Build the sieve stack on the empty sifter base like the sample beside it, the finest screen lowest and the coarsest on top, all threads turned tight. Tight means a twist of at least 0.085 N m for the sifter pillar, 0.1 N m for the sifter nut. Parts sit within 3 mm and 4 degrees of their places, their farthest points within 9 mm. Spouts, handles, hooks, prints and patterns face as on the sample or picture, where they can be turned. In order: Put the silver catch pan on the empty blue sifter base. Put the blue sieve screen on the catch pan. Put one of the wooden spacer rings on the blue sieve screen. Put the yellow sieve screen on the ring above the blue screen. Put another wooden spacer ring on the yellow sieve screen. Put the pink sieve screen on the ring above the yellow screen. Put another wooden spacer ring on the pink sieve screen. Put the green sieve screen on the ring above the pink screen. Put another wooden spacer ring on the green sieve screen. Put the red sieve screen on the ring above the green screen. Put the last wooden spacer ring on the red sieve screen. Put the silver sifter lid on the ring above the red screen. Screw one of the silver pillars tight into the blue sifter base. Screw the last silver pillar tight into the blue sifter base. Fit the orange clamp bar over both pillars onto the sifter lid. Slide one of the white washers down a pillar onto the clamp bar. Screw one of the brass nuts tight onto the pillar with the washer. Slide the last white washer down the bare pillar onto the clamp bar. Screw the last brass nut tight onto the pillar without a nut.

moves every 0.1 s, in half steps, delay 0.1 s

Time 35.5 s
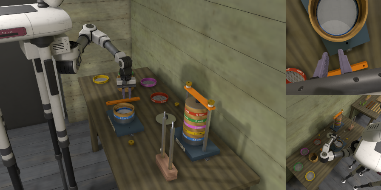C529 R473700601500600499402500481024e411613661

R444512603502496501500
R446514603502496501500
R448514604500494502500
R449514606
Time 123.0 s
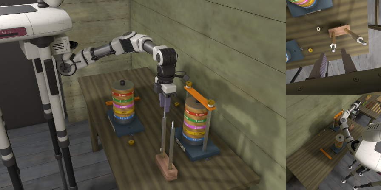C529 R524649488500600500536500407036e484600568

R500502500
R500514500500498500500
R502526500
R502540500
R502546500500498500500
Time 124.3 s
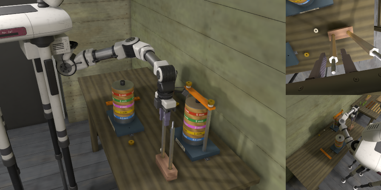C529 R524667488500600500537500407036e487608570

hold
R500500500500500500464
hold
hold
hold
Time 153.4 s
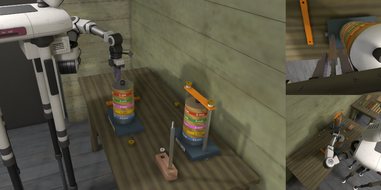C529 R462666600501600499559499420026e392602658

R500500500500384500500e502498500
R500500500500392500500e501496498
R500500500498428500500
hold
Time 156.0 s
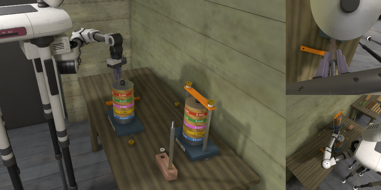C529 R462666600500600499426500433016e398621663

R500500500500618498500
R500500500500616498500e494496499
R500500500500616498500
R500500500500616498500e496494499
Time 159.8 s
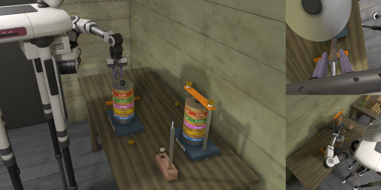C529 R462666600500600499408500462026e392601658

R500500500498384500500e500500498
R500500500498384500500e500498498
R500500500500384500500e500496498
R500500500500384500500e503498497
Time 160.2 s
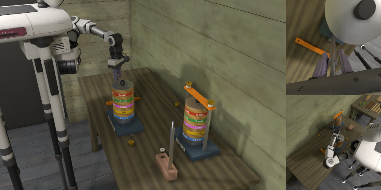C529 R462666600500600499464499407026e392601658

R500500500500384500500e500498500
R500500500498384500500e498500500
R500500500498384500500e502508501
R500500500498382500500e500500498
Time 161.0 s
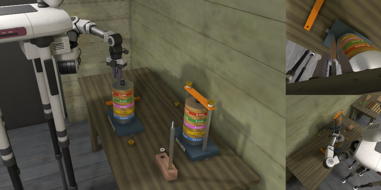C529 R462666600501600499594499467026e392601658

hold
hold
R500500500500500500474
hold
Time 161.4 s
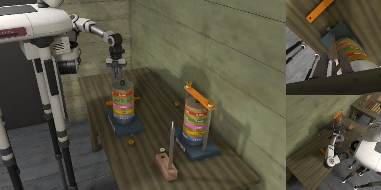C529 R462666600501600499599499489026e392599657

hold
hold
hold
hold
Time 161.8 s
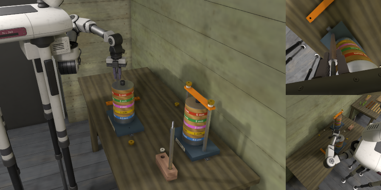C529 R462666600500600499599499489016e392599657

R500500500500524500500
R500500500500568500500
R500500502500602500500
R500500502500614498500e511562520
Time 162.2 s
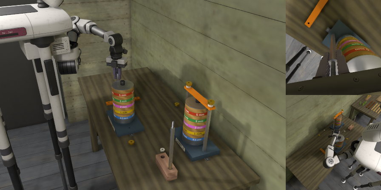C529 R462666600500600499592500461016e393601658

R500500500500616498500
R500500500500616498500
R500500500500616498500
R500500500500616498500
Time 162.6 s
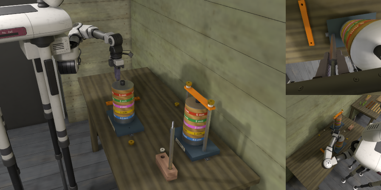C529 R462666600500600499536500407016e396612662

R502500500500616498500e516558509
R502500500500616498500e505530505
R502500500500616498500e500514502
R500500500500616498500e496500499
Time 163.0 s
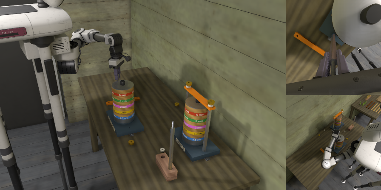C529 R462666600500600499458499409016e399621663

R500500500500616498500e496498499
R500500500500616498500
R500500498500616500500e500498500
R500500498500616500500e504502499
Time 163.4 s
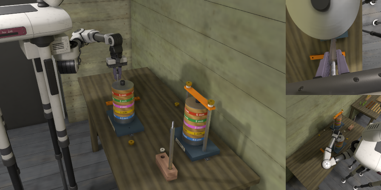C529 R462666600500600499405500468016e398622663

R500500498500616498500e495488497
R500500498501616498500e500502500
R500500498501616498500e500502500
R500500498500616498500e498504500
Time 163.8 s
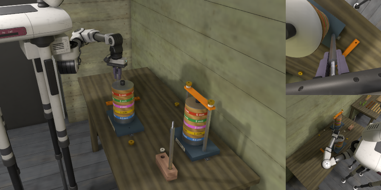C529 R462667600500600499411500545016e398621663

R500500498500616498500e500506500
R498500499500618498500e494496499
R498500499500618498500
R498500499500616498500e494496499
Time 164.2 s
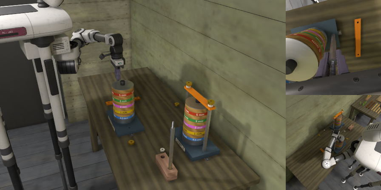C529 R462667600500600499471501596016e399622663

R498500500500616498500e496500499
R498500500500616498500
R498500500500592498500
R498500500500550498500
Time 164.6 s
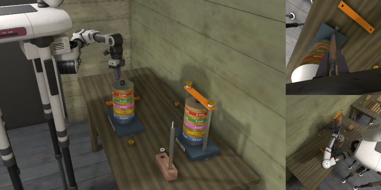C529 R462667600500600499548501588016e399623663

hold
hold
hold
R498500500500500500510
hold
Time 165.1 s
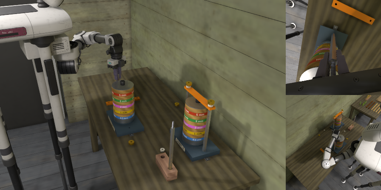C529 R462667600500600499559501581016e400625663

hold
hold
R500500500500474500500
R500500500500432500500
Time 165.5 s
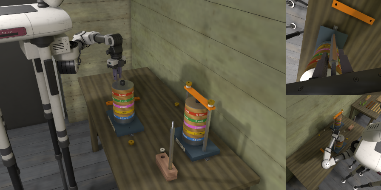C529 R462667600500600499559501581026e400626664

R500500500500398500500
R500500500500386500500
R500500500498384500500e480450492
R500500500498384500500
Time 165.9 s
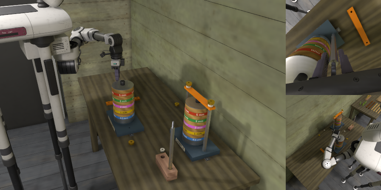C529 R462667600500600500495500600026e398619663

R500498500498384500500
R500500500500384500500
R500500500500384500500
R500500500498384500500
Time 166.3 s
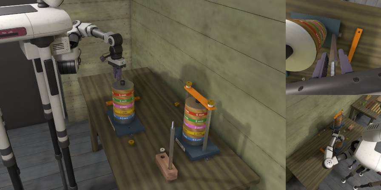C529 R462667600500600499424501565026e394608660

R500500500498384500500e491470490
R500500500498384500500e494480493
R500500500500384500500e500498500
R500500500500382500500e500498498
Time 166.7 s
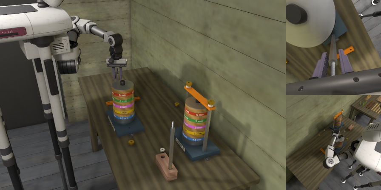C529 R462667600500600499400500491026e393601658

R500500498500384500500e503510503
R500500500498384500500e500498498
R500500500498384500500e500506502
R500500500500384500500e499490496
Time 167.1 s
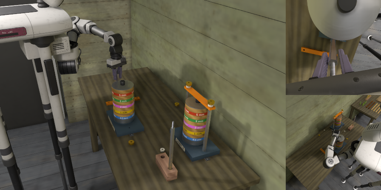C529 R462667600500600499438499422026e393602658

R500500500500384500500e502506501
R500500500500384500500e497492497
R500500500498384500500e500504500
R500500500498384500500e498502500
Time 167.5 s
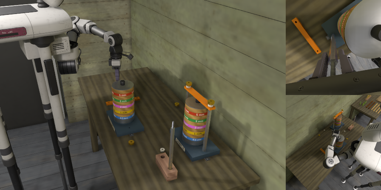C529 R462667600501600499513499401026e392601658

R500500500500384500500e503508503
R500500500500382500500e502500500
R500500500500384500500e502498500
R500500500498384500500e500498498
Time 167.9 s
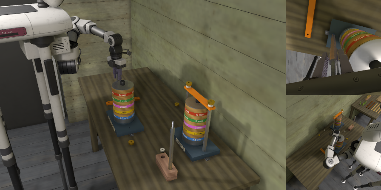C529 R462667600501600499581499442026e393602658

R500500500498408500500e504510501
R500500500500450500500
hold
hold
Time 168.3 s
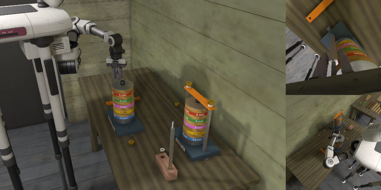C529 R462667600501600499599499489026e393602659

R500500500500500500474
hold
hold
hold
hold
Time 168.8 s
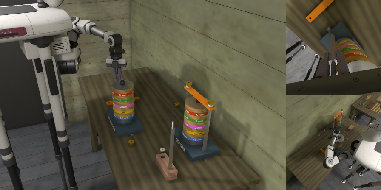C529 R462667600501600499599499490016e393602658

hold
R500500500500524500500
R500500500500564500500e507536513
R500500500500598500500
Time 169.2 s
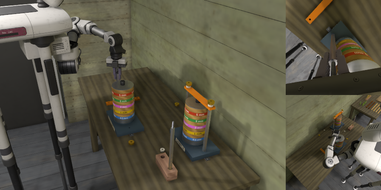C529 R462667600500600499598500479016e393603659

R500500500500610498500
R500500500500612498500
R500500500500612498500e513556511
R500500500500614498500
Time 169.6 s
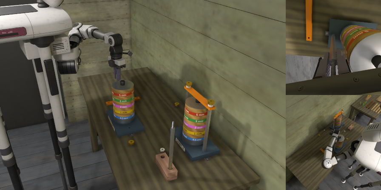C529 R462667600500600500557500418016e396612662

R500500500500614498500
R500500500500612498500e507530503
R500500500500612498500e500512500
R500500500500612498500e500512500
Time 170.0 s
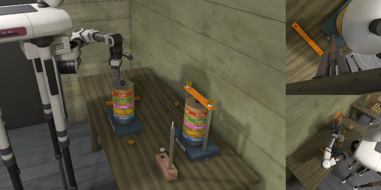C529 R462667600500600499482499402016e398621663

R500500500500614498500e494496499
R500500500500614498500
R500500500500614500500e498490499
R500500500500612500500e500500500
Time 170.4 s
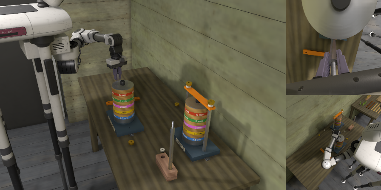C529 R462667600500600499418500443016e398622663

R500500500500612500500e498496500
R500500498501612498500e498500500
R500500500501614498500
R500500500501598498500e502514501
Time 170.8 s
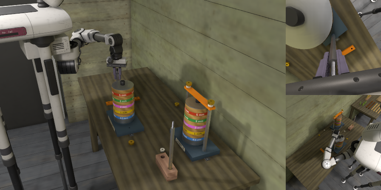C529 R462667600500600499401500517016e398621663

R500500500500572498500e494494499
R500500500500550498500e489482498
R500500498500542498500
R500500500500532498500
